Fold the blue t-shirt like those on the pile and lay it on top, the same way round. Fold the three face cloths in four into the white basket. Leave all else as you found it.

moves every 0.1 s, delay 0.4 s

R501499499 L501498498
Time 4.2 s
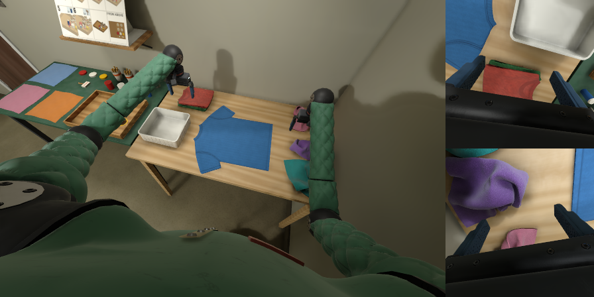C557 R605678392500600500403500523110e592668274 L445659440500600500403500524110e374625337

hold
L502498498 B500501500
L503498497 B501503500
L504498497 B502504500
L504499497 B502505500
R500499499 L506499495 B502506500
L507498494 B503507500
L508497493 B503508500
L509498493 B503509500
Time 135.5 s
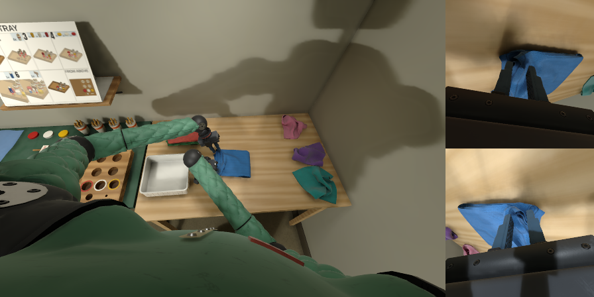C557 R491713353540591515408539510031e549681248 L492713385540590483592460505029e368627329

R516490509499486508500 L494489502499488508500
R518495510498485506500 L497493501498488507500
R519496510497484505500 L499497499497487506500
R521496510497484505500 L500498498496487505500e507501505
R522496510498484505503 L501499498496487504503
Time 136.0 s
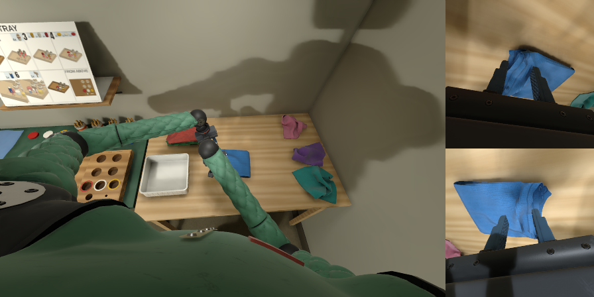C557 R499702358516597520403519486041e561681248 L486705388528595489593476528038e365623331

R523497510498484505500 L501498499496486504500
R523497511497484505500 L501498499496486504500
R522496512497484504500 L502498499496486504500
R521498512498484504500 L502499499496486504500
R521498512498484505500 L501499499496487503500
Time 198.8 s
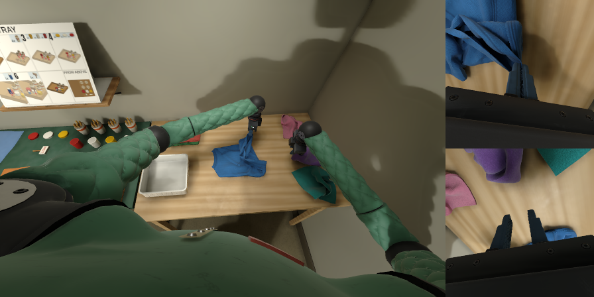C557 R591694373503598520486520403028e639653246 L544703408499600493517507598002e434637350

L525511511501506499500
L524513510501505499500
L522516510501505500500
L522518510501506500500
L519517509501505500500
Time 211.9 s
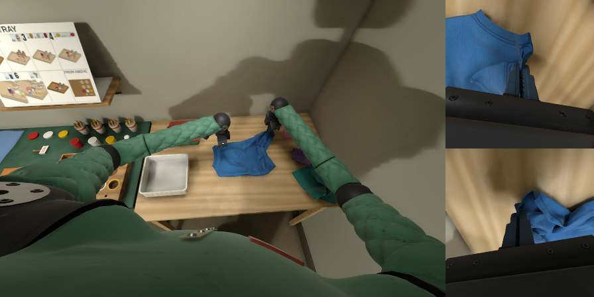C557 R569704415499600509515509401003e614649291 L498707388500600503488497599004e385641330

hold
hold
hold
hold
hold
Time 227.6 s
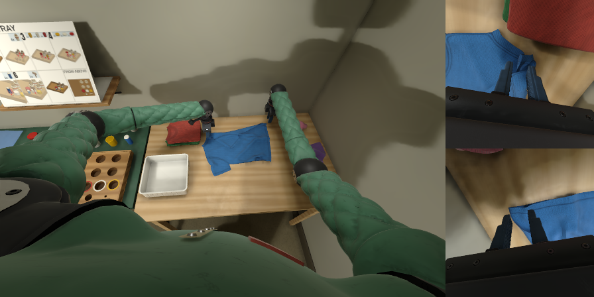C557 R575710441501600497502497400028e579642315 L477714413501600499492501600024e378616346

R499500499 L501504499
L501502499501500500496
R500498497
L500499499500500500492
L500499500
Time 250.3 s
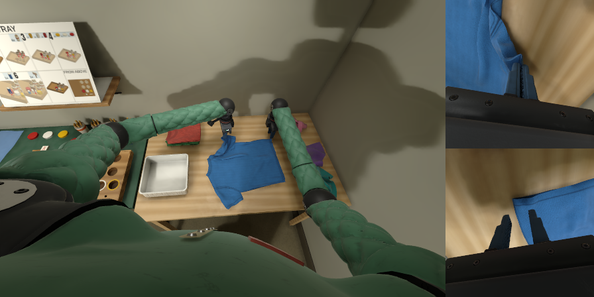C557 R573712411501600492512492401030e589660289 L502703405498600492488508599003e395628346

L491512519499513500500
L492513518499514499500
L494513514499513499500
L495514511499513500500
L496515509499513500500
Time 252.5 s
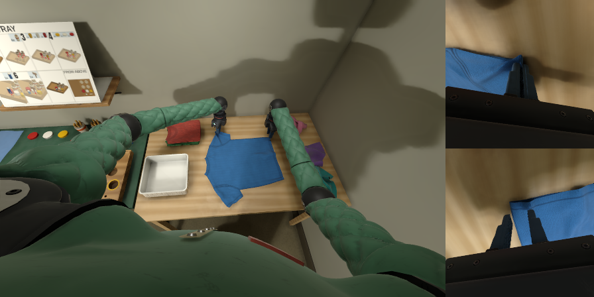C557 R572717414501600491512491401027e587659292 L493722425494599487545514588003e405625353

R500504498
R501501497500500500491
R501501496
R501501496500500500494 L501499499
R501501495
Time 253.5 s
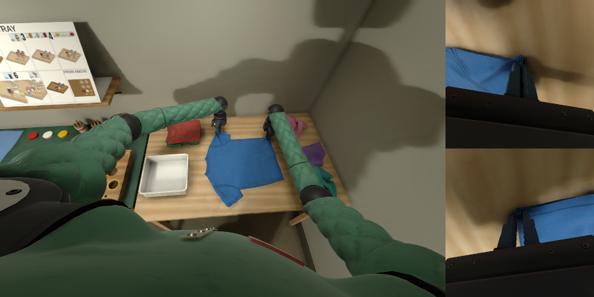C557 R572724414501600492512491401009e586659292 L493722425494599487545514588003e406625353

R501501496
hold
R501501497500500500497
hold
hold
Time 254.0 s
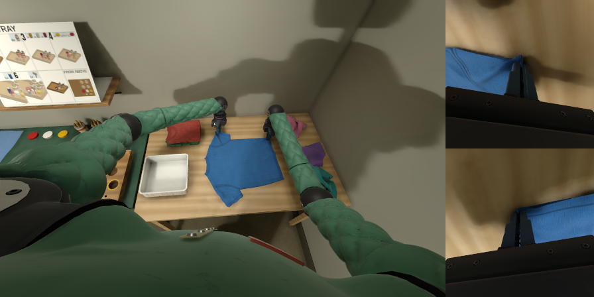C557 R572724413502600492512492401006e586660291 L493722425494599487545514588003e406625353

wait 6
R501498498 L501495499501499500500
R501495498501500501500 L501491498502496500500
R501492497503500501500 L500486496503494500500
R501490496504500501500 L500483494504492501500
R501490495504500500500 L501481490504491501500
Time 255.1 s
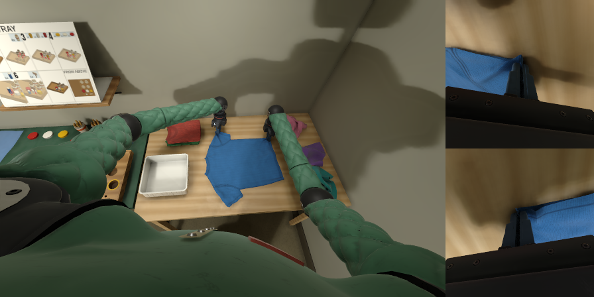C557 R572724412502600492512492401003e587660290 L493722425494599487545514588003e405625353

R501490495504500500500 L502482487504491500500
R501491494503500501500 L502483485505490500500
R501492493503500501500 L503484482505490501500e493499498
R502492492504500501500 L502485479504490501500
R502492491504500501500 L503485477504490500500
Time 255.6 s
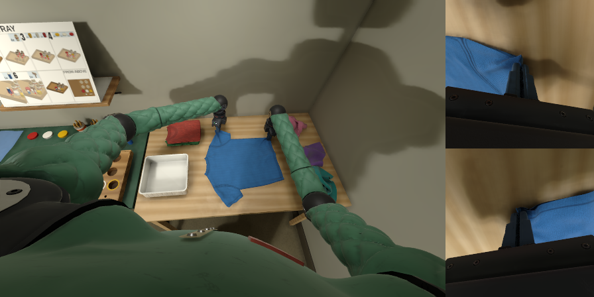C557 R573720411501600497512497401003e589663285 L493714422495600493532508594003e398624351

R502493490504500500500 L503487475504490500500
R501493490504500500500 L503489473504490501500
R501495489504500501500 L504492471504490501500
R502496489504500501500e499505489 L503493469505489501500
R503497488504500500500 L503494468505490501500
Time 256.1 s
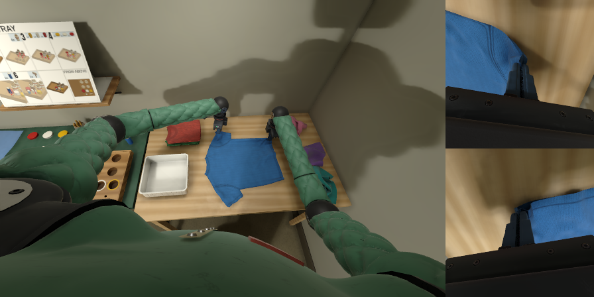C557 R573716407500600504512504401003e591666278 L494706412495600501513499599003e389624347

R501497487504500500500 L504496467504490500500
R502498488504500501500 L504498468504490500500
R502499488504500501500 L503501468504490501500
R502500489504500501500 L503503469505490501500
R502501489504500501500 L504504470505490501500e502511491
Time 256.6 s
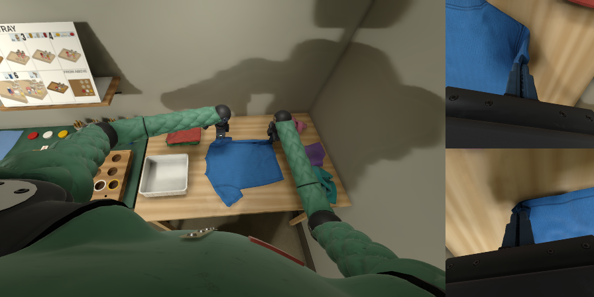C557 R574714402499599512512512401003e593670269 L495703396493599509494491599003e384628342

R502501489504500500500 L504506471504490501500e504511492
R502502489504500500500 L503508472504490501500
R501504490504500501500 L503509474505489500500
R501503491504500501500 L503510476505490500500
R501504492504500500500 L503512479505490501500
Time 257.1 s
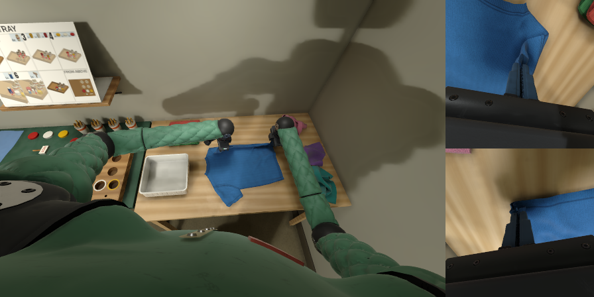C557 R574714396498598519511519403003e595673260 L497704380489598516475482595003e383634336

R502505493504500500500 L503514482504490501500
R502506494504500501500 L502515484504490501500
R501505495504500501500 L501515487505490500500
R500504496504500500500 L501514491505491500500
R500505497504500500500 L501513494504492501500
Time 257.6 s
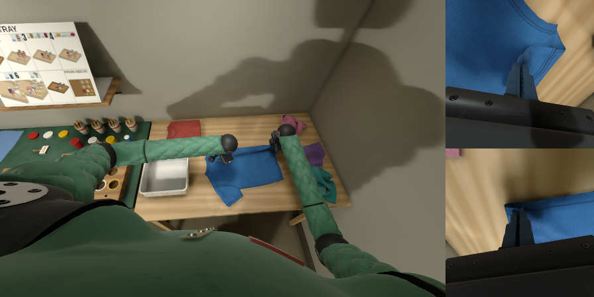C557 R575717392497596526511527404003e596675252 L498711367485596522457474587003e385642329

R500504498 L501510496503493501500
R501502499502500501500 L500507498502495500500
L500503499
hold
hold
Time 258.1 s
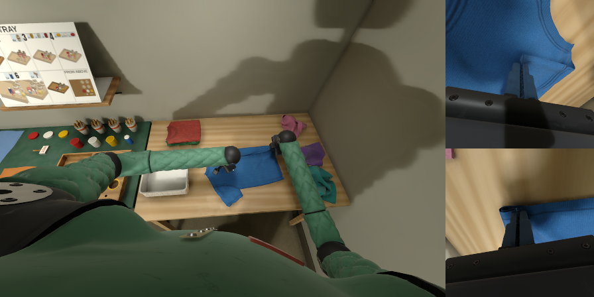C557 R575721390497594533511533406003e596676247 L499719362480594526443467576003e388648323

hold
R500499499501500500500 L501498498501499501500
L502499497
R500500499502500500500 L504499495502499501500
R500500499503500500500 L505499494503498502500
R500500499504500500500 L505500493503497502500e511503503
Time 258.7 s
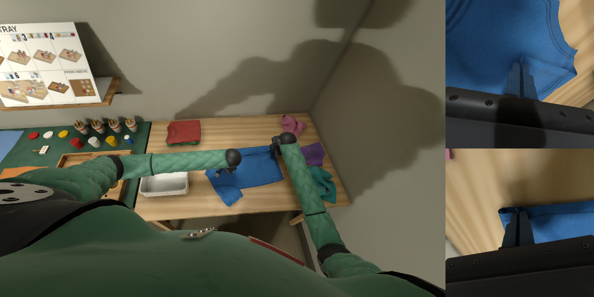C557 R575721390496594534511534407003e596676246 L499721362479594526441466573003e389649323

R500500499503500500500 L504500494502497502500e510503503
R500500499502500501500 L503499495501498502500
R501499499502500501500 L503499496501499501500
hold
L500499498
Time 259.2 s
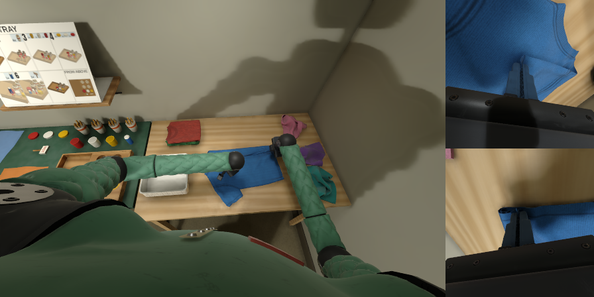C557 R575722390496592539511539408003e596677244 L501721360475592529439461570003e392651323

hold
hold
hold
hold
hold
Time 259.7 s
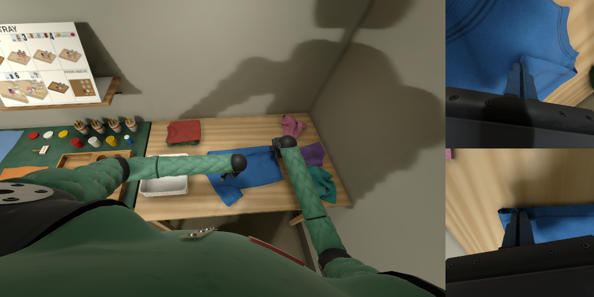C557 R575722390495591540510541409003e596677243 L502721358474592530439460569003e393651323

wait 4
R499498502500500500510 L499498501500500500510
R499497504500500500519 L497497503500500500519
R499496504 L496496503
R499497503 L497496502
R500498499e496500504 L500497499
R501498495 L503498496
R501497491 L505497494
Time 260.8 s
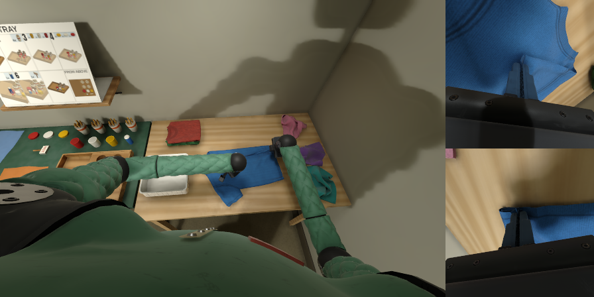C557 R575721392495591540510540409017e596677245 L501721359474592530439460569015e392651323

R502495490 L506496493
R502493489 L508494491
R502490487500500500503 L508490489500500500503
R502481480496499499503 L508480482497501497500
R503474474491498498500 L509473474493502494500
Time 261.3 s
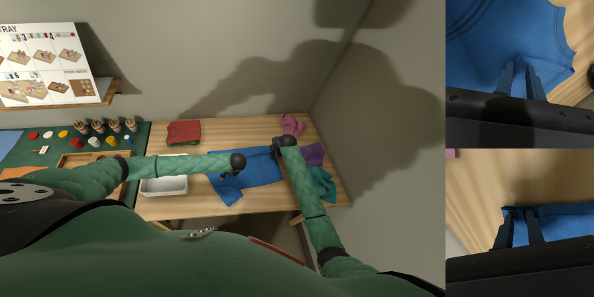C557 R575721390495591540510540409022e596677242 L502720358474592530439460569022e393651323

R503478469489497498500e510497499 L507479467492502493500
R504488465490496499500e509498494 L504490462492502494500
R505494461490496499500e512498488 L504495458492502494500
R505496459491496498500e513497485 L505497456493502494500
R505498457491496498500e513497483 L505499455493503494500
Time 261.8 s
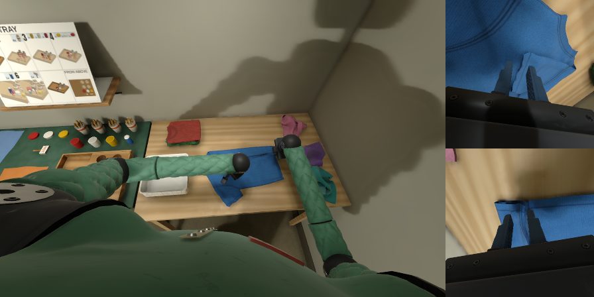C557 R576712380496594533513533406025e601676238 L506711349480595524438469572025e392653320

R505500459492496499500e512497483 L504500457493503494500
R504505465494496499500e509497483 L503504463495502496500
R502509471495497499500 L501510468496501498500
R501510477496498499500 L500511476497501498500
R501508484 L500508483e498502495
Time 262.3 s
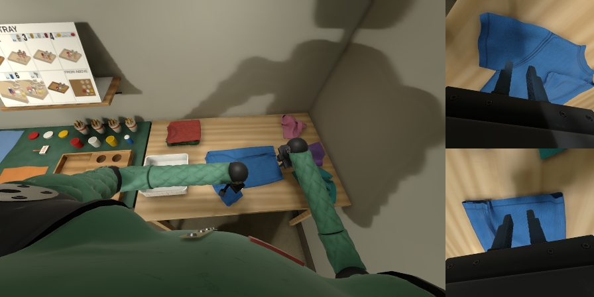C557 R579709358497599516521516403025e608675227 L508709326492599511439486578025e387656312

R500504491 L500504491499500499500
hold
L499499499
hold
hold
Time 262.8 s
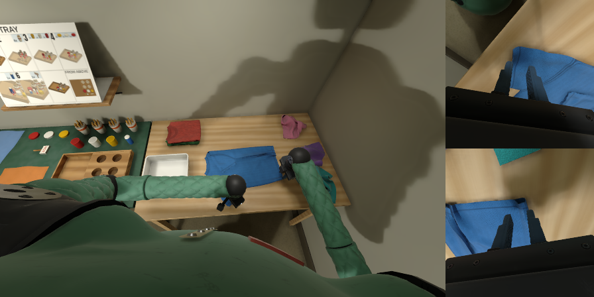C557 R580715346498600509525509404025e610674219 L509714313496600506440493580025e386658307

hold
L499499499
R499498499
hold
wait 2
R499506499 L500506499
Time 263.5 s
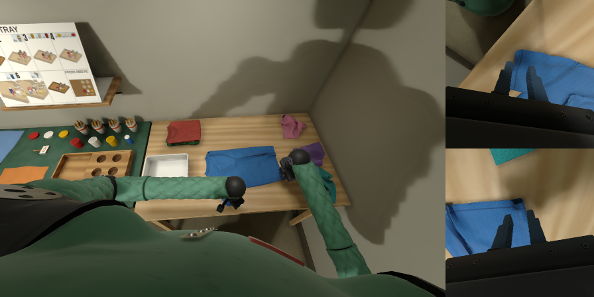C557 R580714346498600509525509404025e610674219 L509714312496600505440494580025e385658307

R499512499 L501513499
R500514498 L501515498500499500500
R500514498 L501514498
R500515498 L501514498
R500513498500500500497e495503501 L501513499501499500497
R499508499e495503503 L500508500
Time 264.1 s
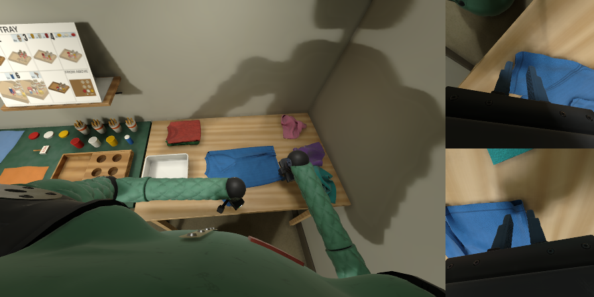C557 R580719346498600509525509404025e610674218 L509719312496600505440494580025e386659305

R499501501500500500496e497501505 L499501500500500500493
R499501502 L499501501
R499501503500500500493 L498501502500500500494
R498501503 L498501502
R499501502500500500497 L498501502500500500497
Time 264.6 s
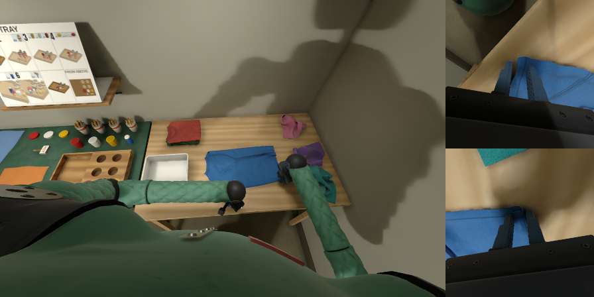C557 R580724346498600508525509403018e609675218 L510724312496600505439493579018e387660304

R499501502 L498501502
R499501501500500500497 L498501501500500499497
R499501501 L498501501
R499501501500500500504 L498501501500500500504
R500501501500499500495 L498502501500500500495
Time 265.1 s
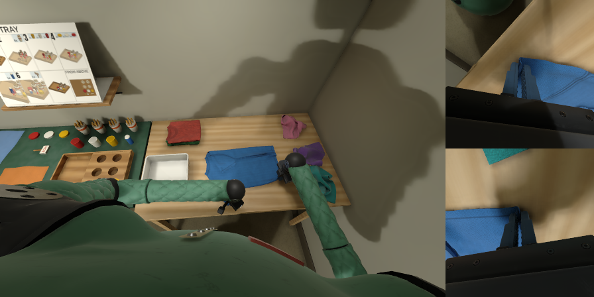C557 R579724347498600508525508403007e608675220 L509724313496600505439493579008e386660305

hold
hold
R500501499
hold
hold
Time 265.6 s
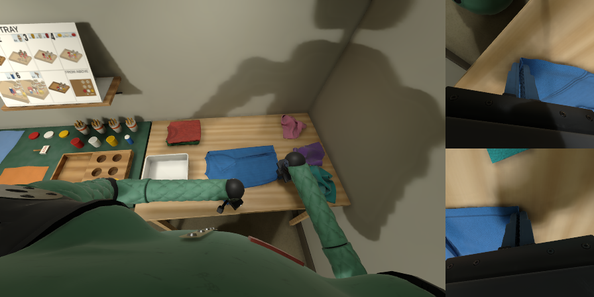C557 R579724348498600508525509404003e608675221 L509724314497600505439494579003e385659305

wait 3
R500498499499501499500 L498496500499502500500
R500495499 L498490500498504500500
R500493500498501500500 L499485502497506500500
R500492501497502500500 L499481505497507500500
R500491502496502499500 L499480508496509499500e498488519
R499491502496502499500 L498480511496509499500
R499491503496502499500 L497480515496509500500
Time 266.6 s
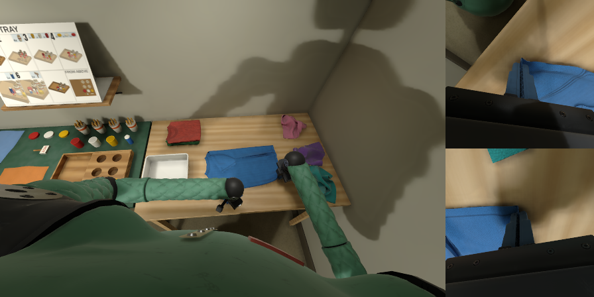C557 R579723348498600507525507403003e608675222 L508721314497600504442495581003e385658307

R499492504495502499500 L497481518496510500500
R499493505495502500500 L497482521496510499500
R499493507496502500500 L497484524495509499500
R499493507496502499500 L496486526495509499500
R499494507496502499500 L496488527496509500500
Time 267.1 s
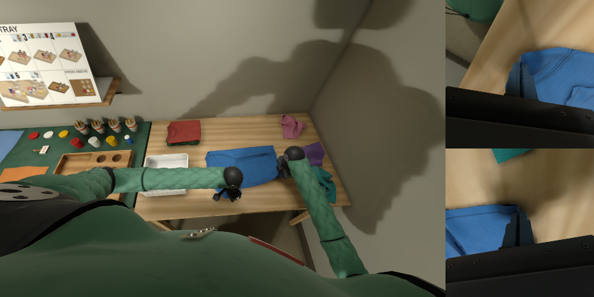C557 R579719349500600500521500402003e607675228 L507711321497600497457502590003e383651316

R499495508496502499500 L496489529496510500500
R499496508496502499500 L496491532496510499500
R499497508496502499500 L495494532496509499500
R499497508496502500500 L495495532496509500500
R499498508496502500500e491500521 L496497534496510500500
